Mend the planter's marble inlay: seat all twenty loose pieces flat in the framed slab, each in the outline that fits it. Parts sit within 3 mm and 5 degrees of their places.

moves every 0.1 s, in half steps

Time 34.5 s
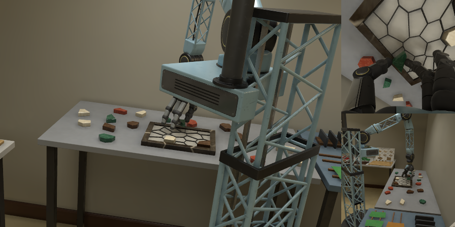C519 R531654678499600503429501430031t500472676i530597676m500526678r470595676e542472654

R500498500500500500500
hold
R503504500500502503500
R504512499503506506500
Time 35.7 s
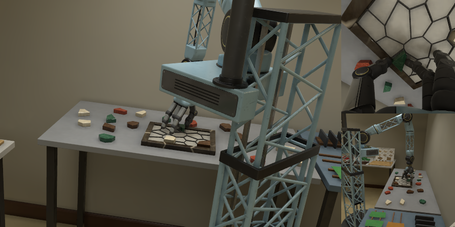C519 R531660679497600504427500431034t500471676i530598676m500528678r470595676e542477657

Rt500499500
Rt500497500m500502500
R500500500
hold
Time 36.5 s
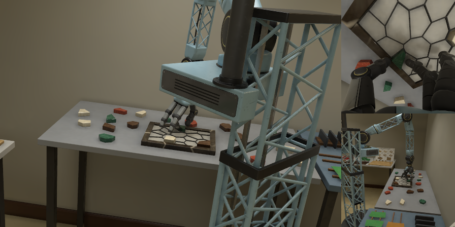C519 R531659678497600504427500431039t500468676i530611668m500530678r470610668e542476657

R499476501i500514490r500514490
R494476508500502500500i500511492r500512490
R489478523497506500500i500507494r500509493
R473486552497512500500i500503497r500505496e508502503
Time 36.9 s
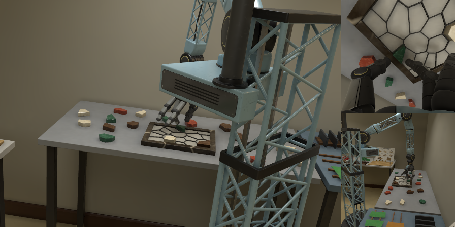C519 R530654682497600503425500433039t500468676i530622659m500530678r470623658e545472655

R456496580496520501500i500502498r500503498e501520513
R442510600494524500500i500503497e494542523
R437518610494526500500i500503497e491558528
R443520607494524500500i500505496e484564527
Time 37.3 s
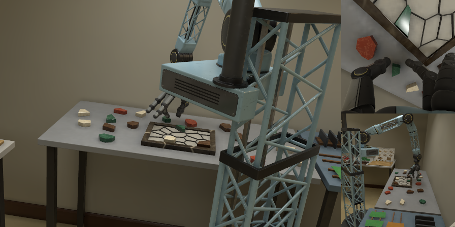C519 R518656703497600500415497447039t500468676i530620661m500530678r470625657e544480659

R447518595496522501500
R463514565499516501500i500505496
R480510537500510500500
R493506513i500501499
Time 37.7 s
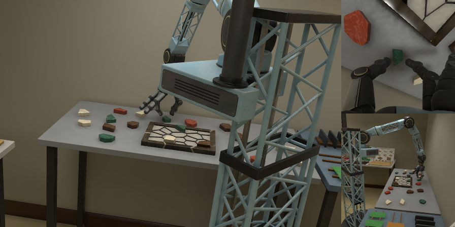C519 R511659715497600498410496456039t500468676i530625657m500530678r470625657e541490663

hold
hold
hold
R501506499
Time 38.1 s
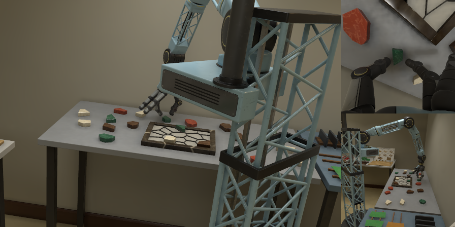C519 R511659715497600498410496456039t500468676i530625657m500530678r470625657e540490663

R503514497501500501500
R501522496
R500522497t500502500m500497500
R500518500t500506500m500494500
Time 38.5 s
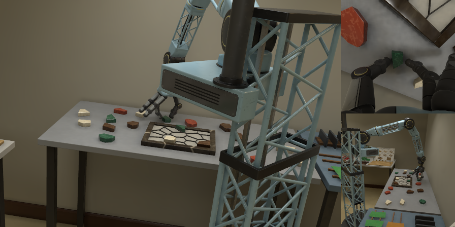C519 R511664714496600498410496456037t500469676i530625657m500529678r470625657e540493664

R500512500t500509500m500491500
Rt500511500m500489500
Rt500502499m500498499
R500500500t500503498i500498502m500494497r500498501
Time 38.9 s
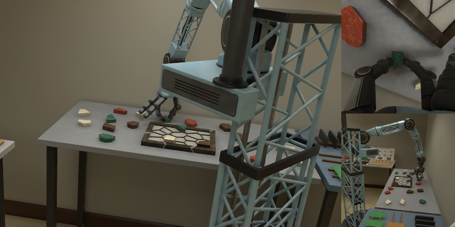C519 R511664714496600499410496456027t500474677i530625657m500524679r470625657e540494664

Rt500505497i500494505m500489495r500495505
R500498500t500507497i500493506m500487495r500493506
R500488500i500492506r500492506
R500478500t500508498i500492506m500489497r500492506
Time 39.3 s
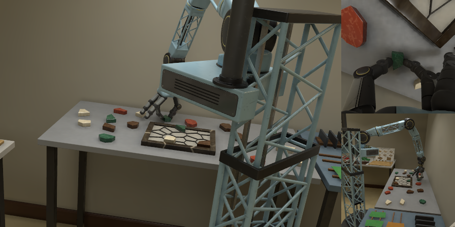C519 R511664714496600499410496456025t500474675i530618663m500523677r470618663e540494664

R500466500i500492506r500492506
R500460497i500492505r500492505
R501456490500508500500t500507498i500492505r500492505
R506458477500520500500i500492505m500488496r500492505
